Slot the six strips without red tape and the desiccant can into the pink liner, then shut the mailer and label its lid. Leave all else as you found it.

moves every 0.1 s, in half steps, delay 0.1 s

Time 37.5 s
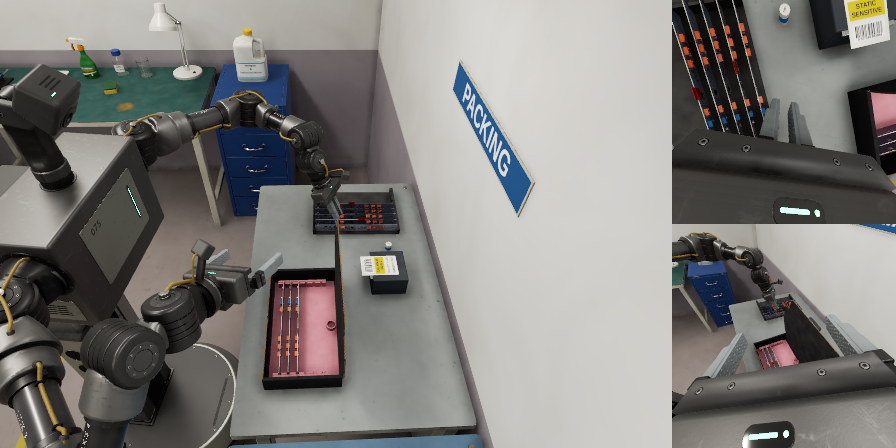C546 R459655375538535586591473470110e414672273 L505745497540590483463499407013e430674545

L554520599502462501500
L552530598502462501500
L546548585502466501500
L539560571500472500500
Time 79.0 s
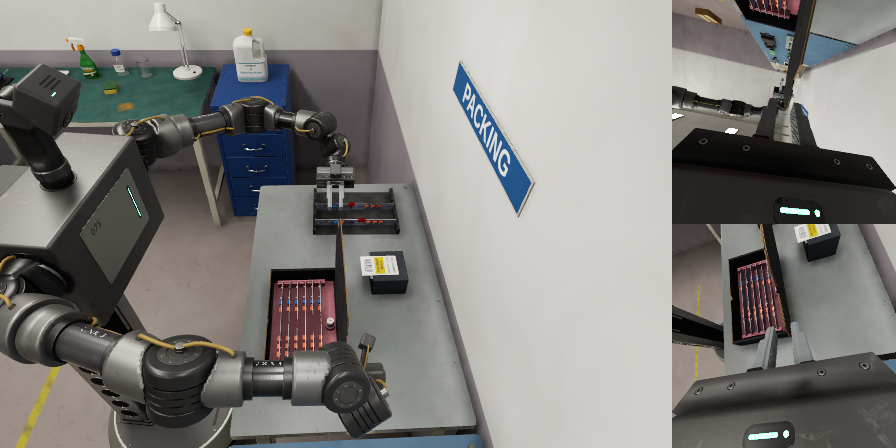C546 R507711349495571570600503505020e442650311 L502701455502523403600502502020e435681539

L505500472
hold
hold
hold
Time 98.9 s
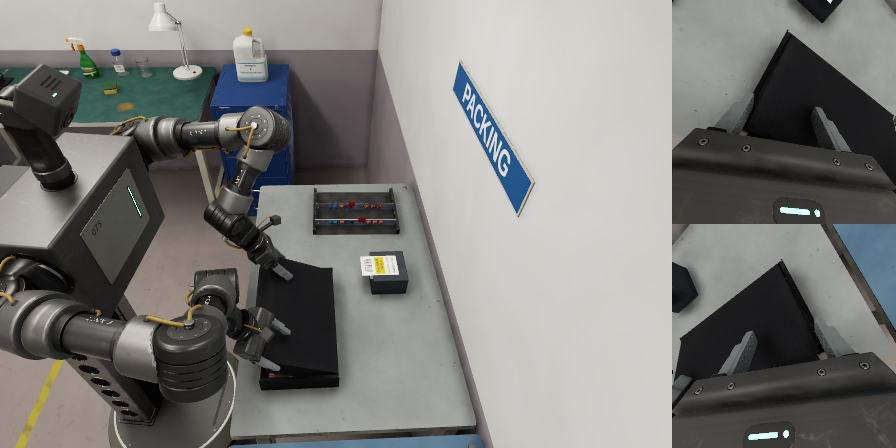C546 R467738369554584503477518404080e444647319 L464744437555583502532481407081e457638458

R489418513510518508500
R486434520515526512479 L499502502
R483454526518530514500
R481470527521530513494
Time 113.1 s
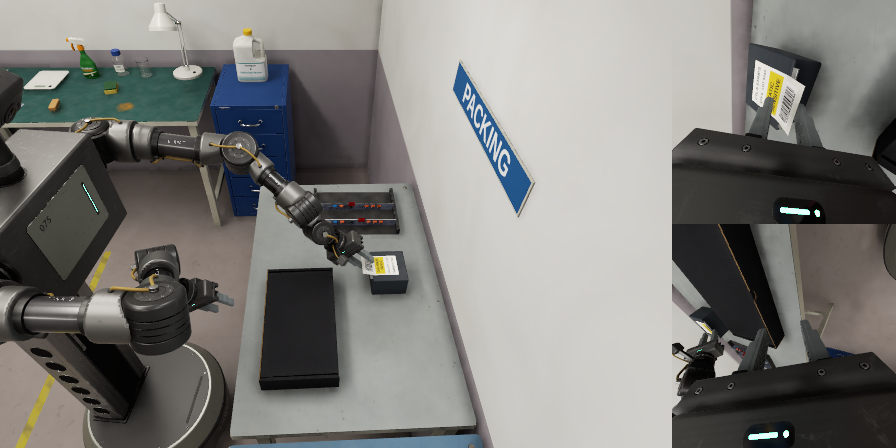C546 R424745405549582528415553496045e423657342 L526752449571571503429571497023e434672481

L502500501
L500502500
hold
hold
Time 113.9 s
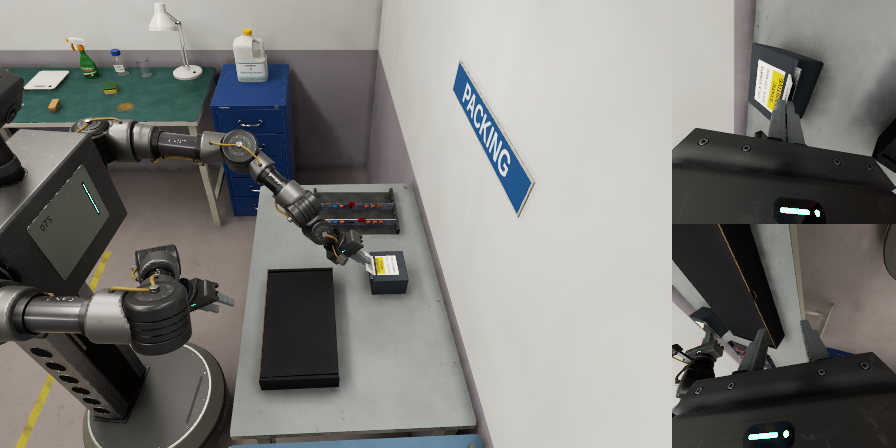C546 R425745405549582528415553495045e423657342 L526751449571570503430571497000e434671481

R521500495488478491500 L498436499
R526500493487470489500 L492428499
R529500492485466488500 L489424500
R532502491485466488500 L487424499
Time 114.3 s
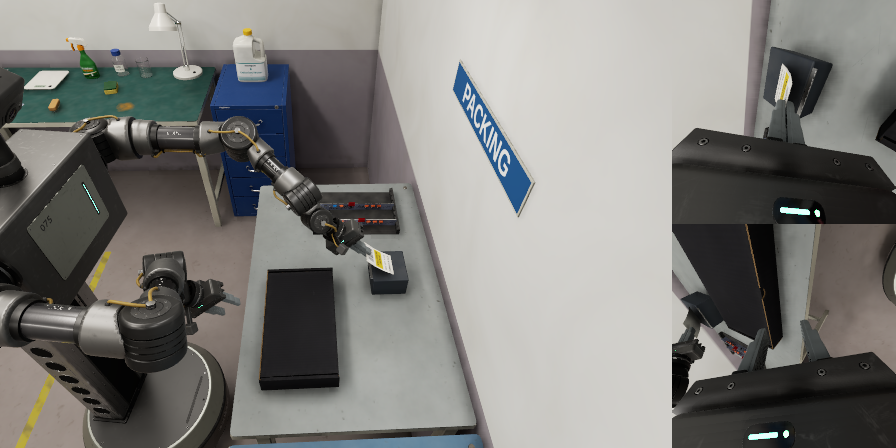C546 R430745403549582530421557476045e422659335 L526738450571570503430571497000e435663484

R531502493484466487500 L486418503
R533502494484466487500 L486404509
R531500493484466487500e492502467 L488396519
R531500493485466488500e492502465 L492392527
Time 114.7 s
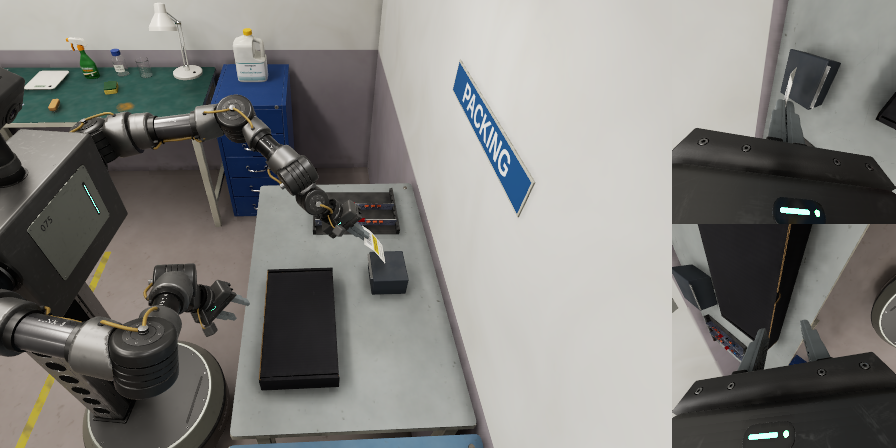C546 R436746402549581532435558451045e421661326 L523720451571570503430571497000e434650489

R531500493486466486500e491500468 L494394532
R533502494486466486495e491500473 L496394537
R533502494484466485500e494502478 L497394540499502502500
R531502493484466485500 L497394540
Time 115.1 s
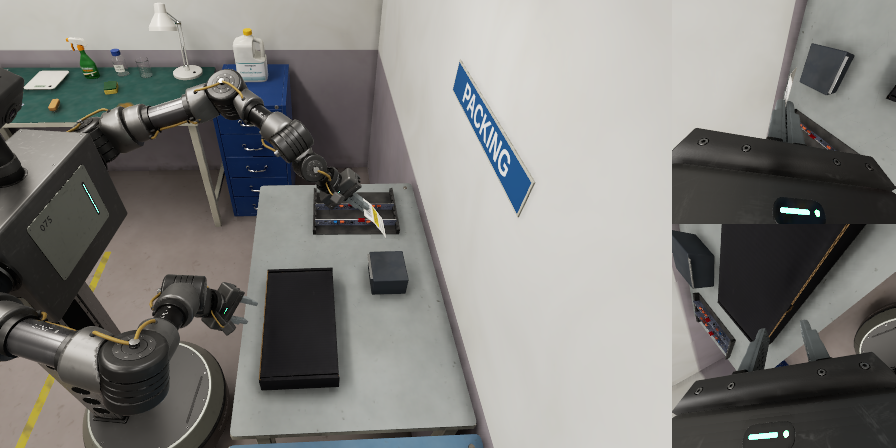C546 R444746400548580536458557429040e419661319 L522695459571570503430571497000e428633498

R531500493486466486500 L496392542
R531500493486466486494 L494394536498500499500
R532502491486466486500 L490392531
R532502491486466486497 L486394525497502501500
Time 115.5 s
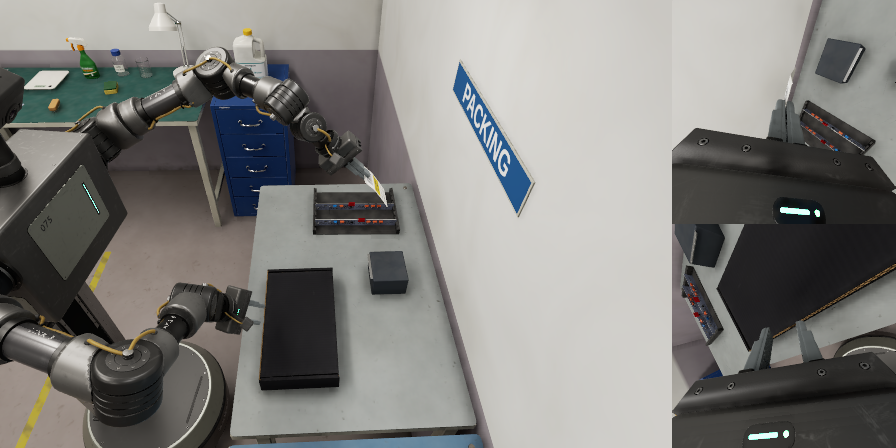C546 R450747399547579539483552416034e417662315 L521672466571570502430571496000e423622503

R531502493488466487500 L477396508
R531500493488466487497 L467402491498502499500
R531500493489466485500e498492493 L453428460498504499500
R532500491489466485496 L443460437
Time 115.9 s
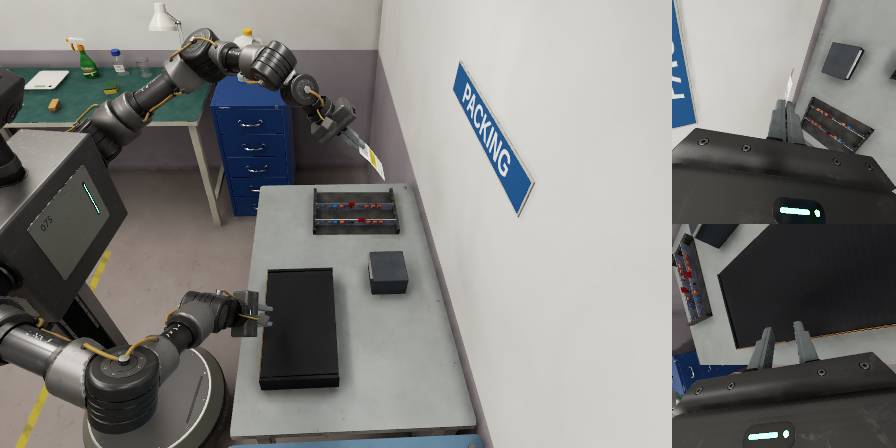C546 R456747397544579543505545411028e417661313 L515654466571570499430571496000e418614503

R532502491491464486500 L440498423
R533504492491464484496 L442530417
R533504492491466484500 L449550417
R533502492493466484495 L452562421
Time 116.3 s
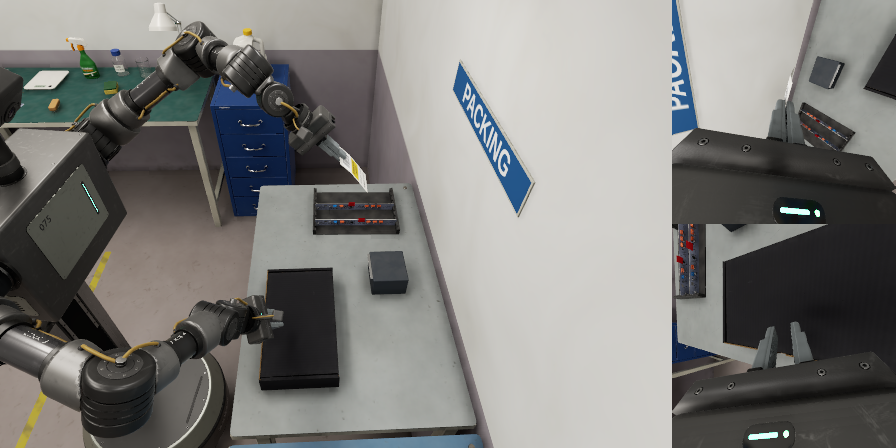C546 R464748395541577549536535414020e416661311 L501657448571570498430571497000e417609498

R532502491493464484500 L452570425e514512458
R531502493495464485485 L456574427e515512450
R531500493496464483500 L458578427502498501500e512504438
R532500491498464484506 L460582433e514508432
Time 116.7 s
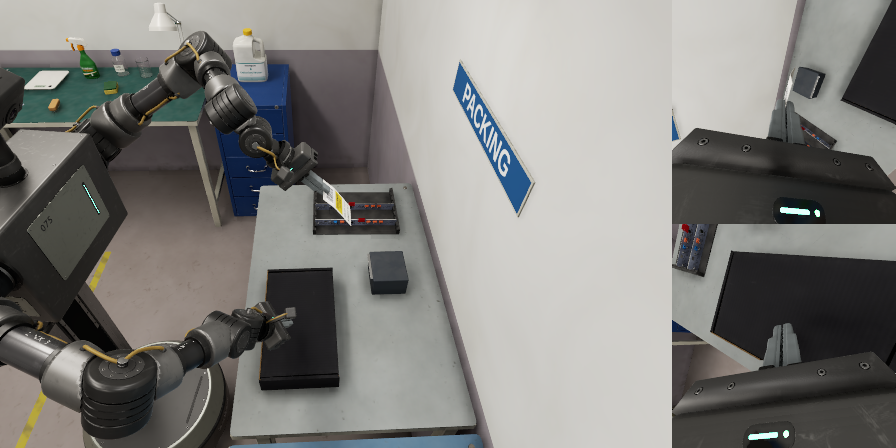C546 R470748394536575555558528423000e416661311 L493670435571570499430571497000e419611491

R530504490497464486500 L461584435502498501500
R532504491497464486495e502516505 L464588439e513518462
R531502493498466484500e503518508 L466590444502498501500e523542432
R529504492498466484500 L467592446e525554426
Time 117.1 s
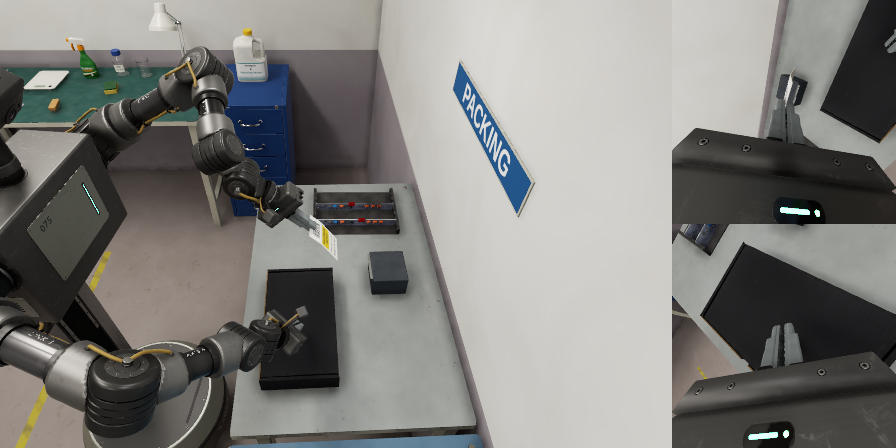C546 R476748392529573562578519441005e416663312 L485688422571570500430571497000e422615478

R527502491498464484500 L468596444502498501500e522558427
R528502489498464484500 L472596450
R526502493498466482500 L475600456502498501500
R524504494498468484500e506526522 L478602463
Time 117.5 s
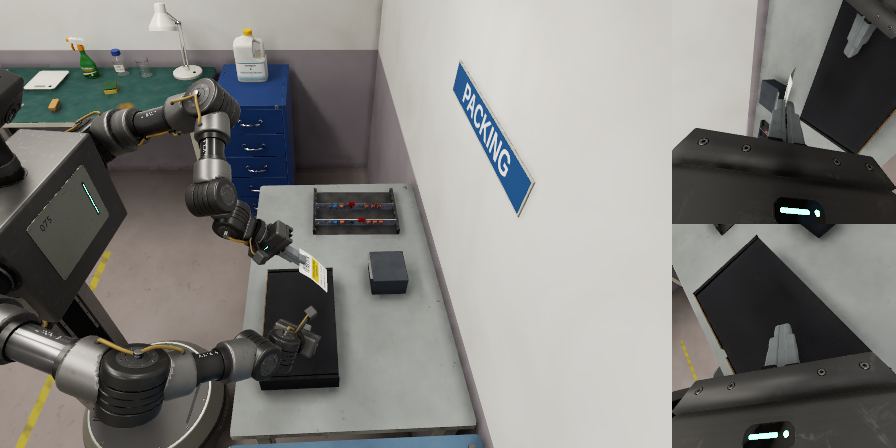C546 R482749390521571567592508463000e418665317 L479708411571571502429571497000e427626463

R519502497498474488500 L480604469
R515500495499484491500 L485598477
R507498498500492496500 L491576486
L494554493
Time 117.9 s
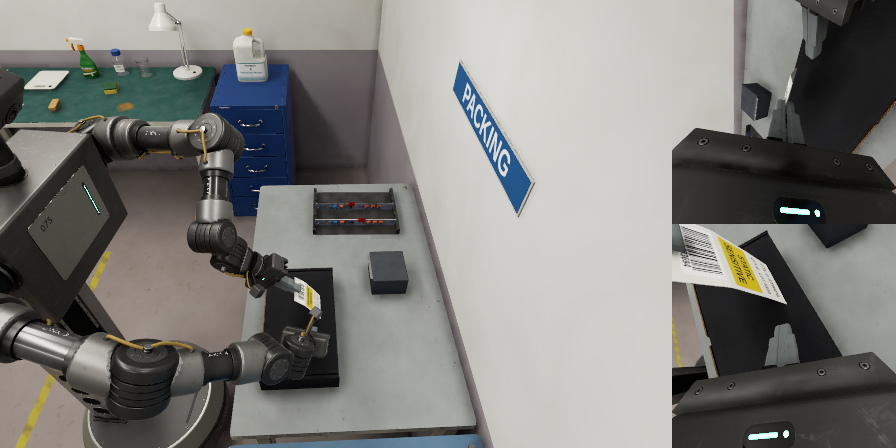C546 R486749389516570569598500478000e419669321 L475729405570571503429571497000e429641452

L498526499
hold
hold
hold
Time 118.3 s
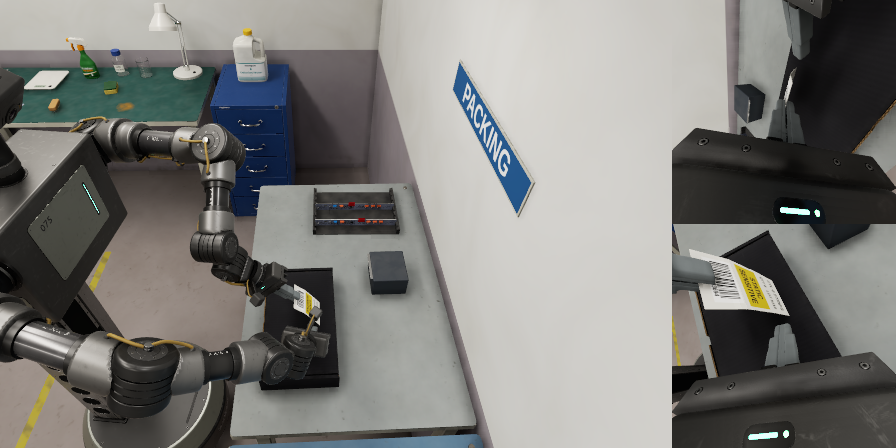C546 R486749389515571569598500479000e419669321 L475734404571571503429571497000e429647450

hold
R500500500 L498516499
L494532500
L486540499
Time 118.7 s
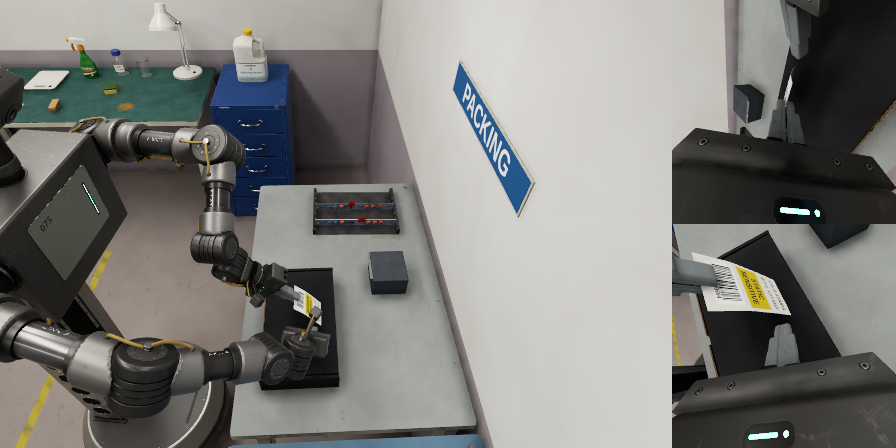C546 R486749389515571569598500479000e419669321 L475736404571571503429571497000e429648450

L477538499
L470542499
R499500504 L470540499
R498504521 L475544499
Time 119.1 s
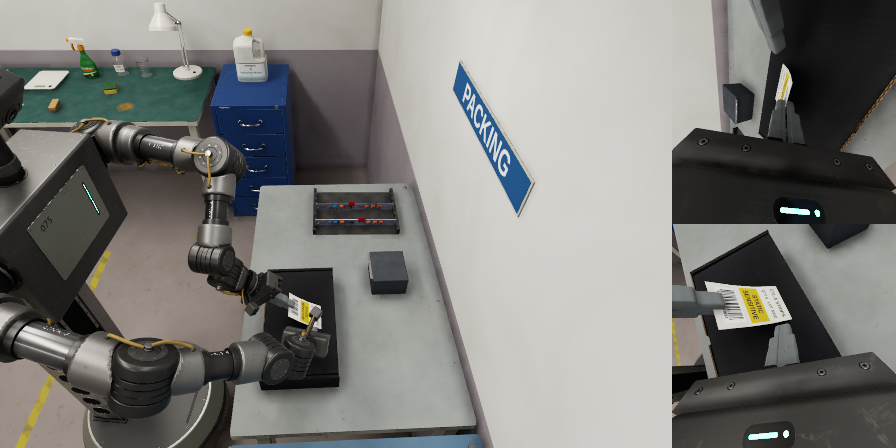C546 R486749389515571569598500479000e419669321 L470745404571571503429571496000e429654447

R497508540 L481544499
R498514555 L489544500
R498516564 L493536502
R497522561 L497520501
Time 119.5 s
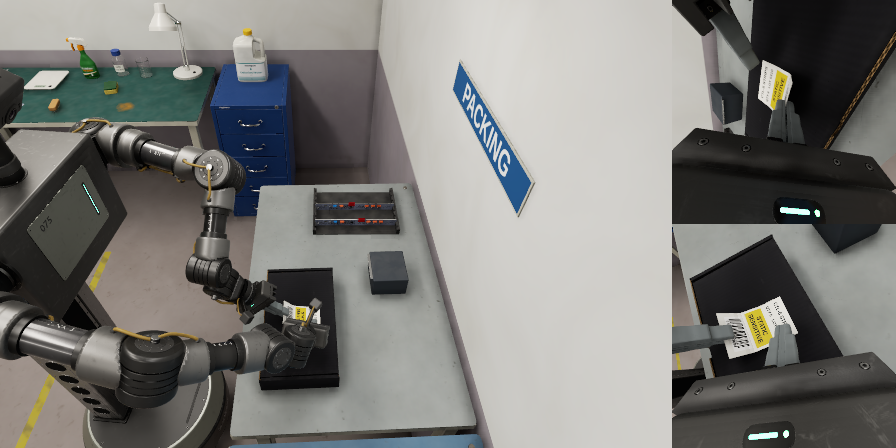C546 R485752397515571569598500479000e420671326 L466754404571571503429571497000e429661445

R497526552
R496528531
R500526511 L500500500500500500513
R501518498
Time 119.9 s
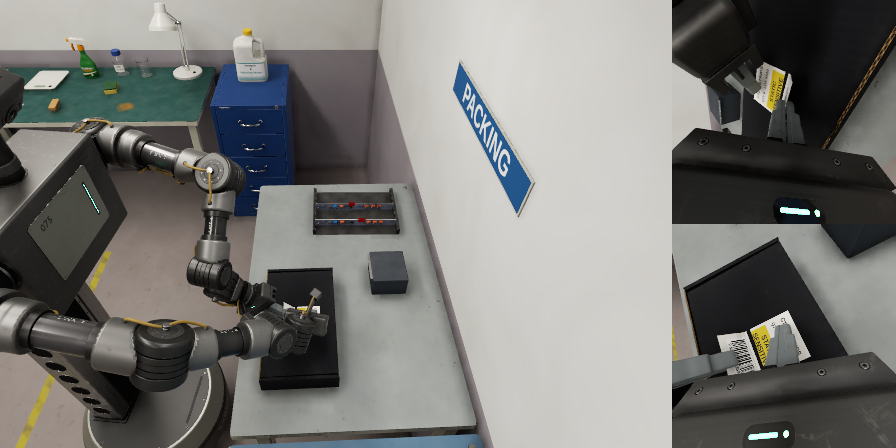C546 R485757407515571569598500479000e421676334 L466755404571571503429571497000e429663444

hold
R498506499498500499500
hold
hold
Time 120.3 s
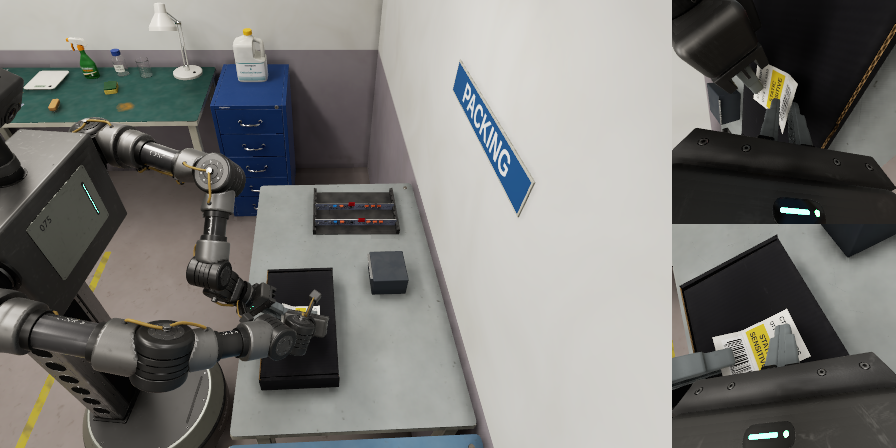C546 R485758407516570569598499479000e421677334 L466755404571571503429571497013e429663444

hold
hold
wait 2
L502500501
hold
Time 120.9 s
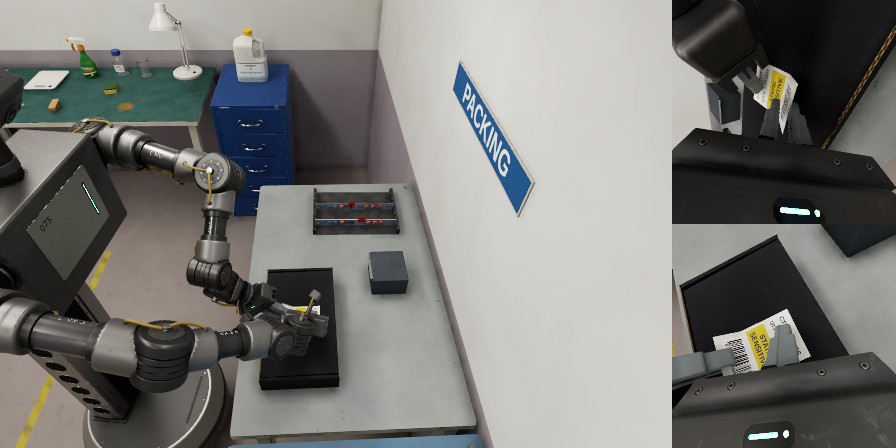C546 R485758407516570569598499479000e421677334 L466755404571571503429571497013e429663444

hold
hold
L489488500
R498504499 L476476501500500500510e496474488
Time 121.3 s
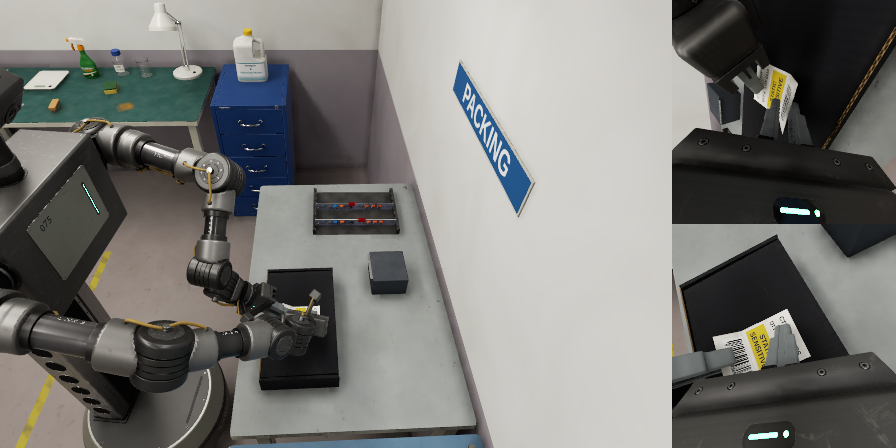C546 R485758407516570569598499479000e421677334 L466755404571571503429571497013e429663444

R498494499 L468462509500504500500e501464498
R492484499 L465454523502510501529
R477480498 L467448541500518500500
R458488498 L470446548500522500520
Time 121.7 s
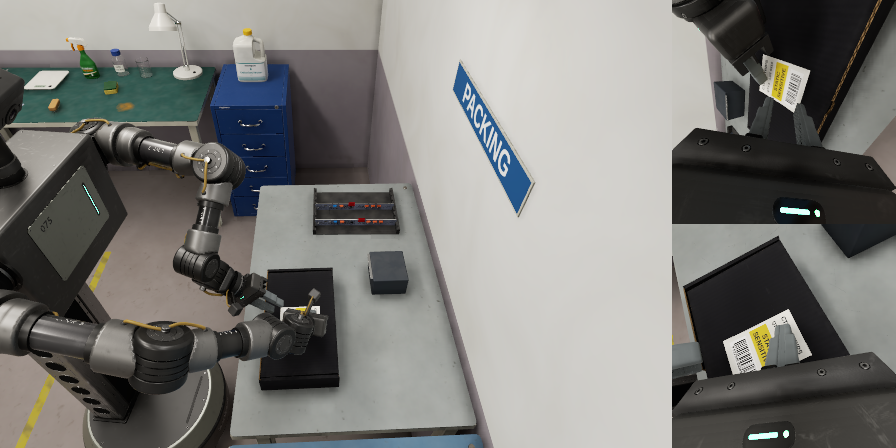C546 R483755406515571569598499479000e421674332 L459745408571571498429571502042e430654448

R451500498 L477458542500518500500e506442545
R460508497 L484472530500512500500e497448518
R478516496 L492486514e496468505
R493520497 L499496504502502501500e497486501
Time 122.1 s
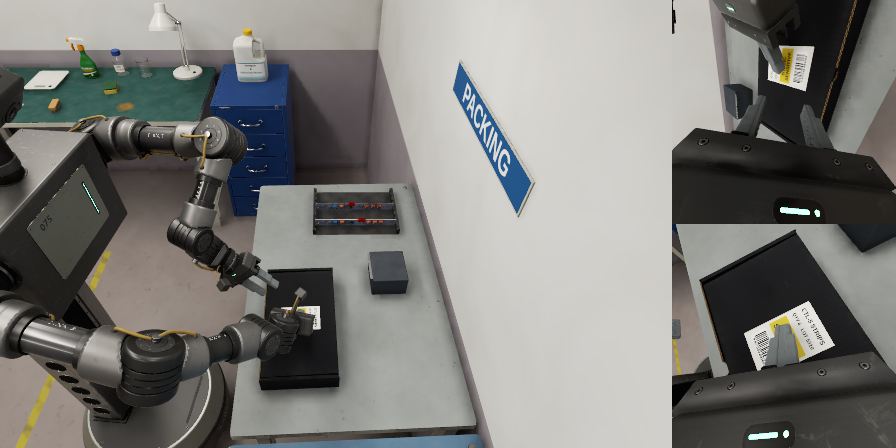C546 R475756406516571569598499479000e420672326 L455739415571570491430571508050e430645454

R500516500
R499504502 L502500501
R497494503
R493482502
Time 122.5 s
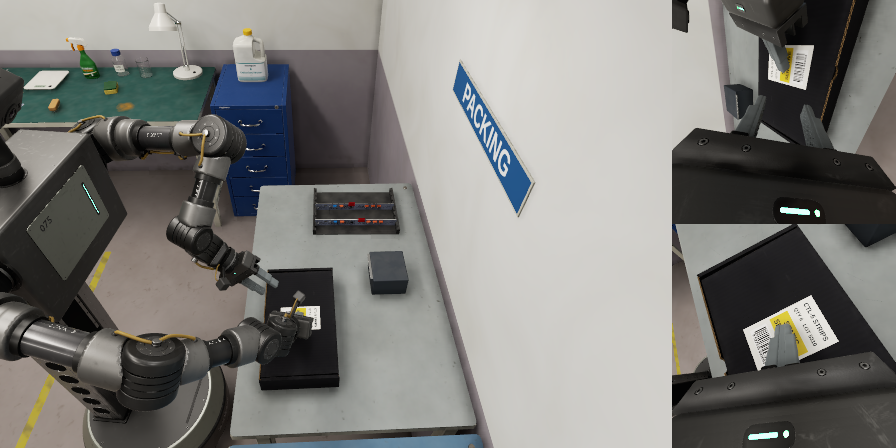C546 R475758406516571569598499479000e420673326 L455739415570571491430571509050e430643454

R477480499
R460488497
R454500497
R465508497
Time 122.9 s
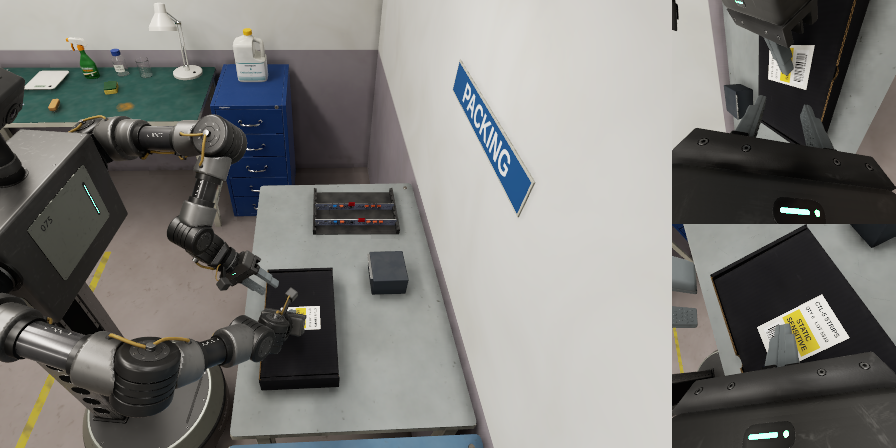C546 R469755406515571569598499479000e419670322 L455739415570571491430571509050e430643454

R479516498
R493520502
R500514500
R500506500
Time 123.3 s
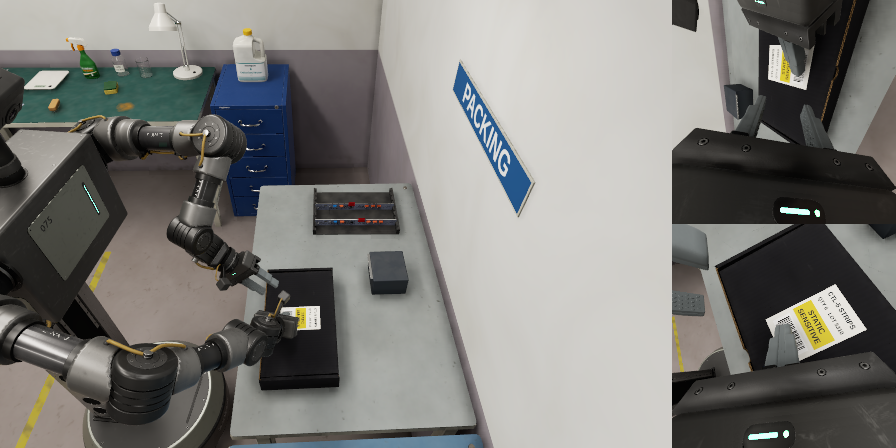C546 R466758406515571569598499479000e418672320 L455739415570571491430571509050e430643454

hold
hold
hold
R499486497 L501486509
R500466496499500502516 L499468519500500500505
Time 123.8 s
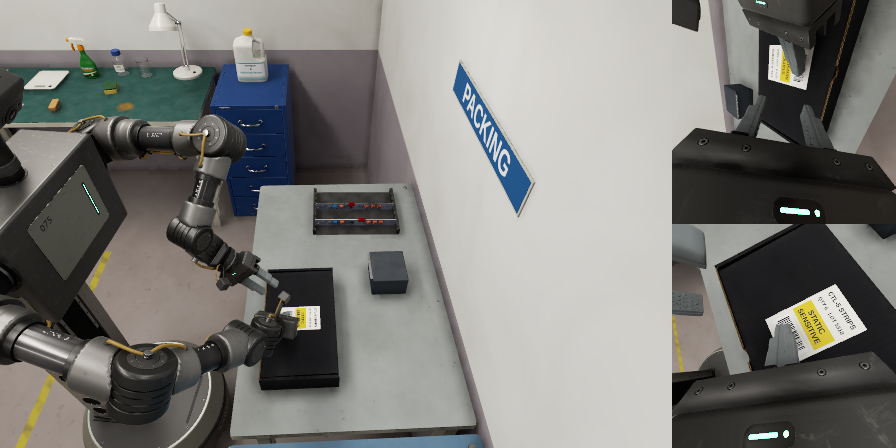C546 R466758405515571569598499479000e418672320 L455738415570571491430571509050e430643454

R498436488e497450480 L497446529
R493420480500500500535e493434469 L496432537500500500510
R493410469 L496424542
R491412464500500500534 L495428539
